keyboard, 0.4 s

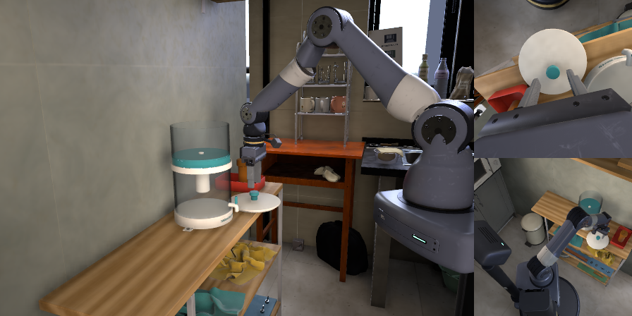R 50 346 1128, 0 100 -1, -37 -1 -93, 55. Camera 424, 0 23 97, 100 2 0

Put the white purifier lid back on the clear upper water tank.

> d1 f29
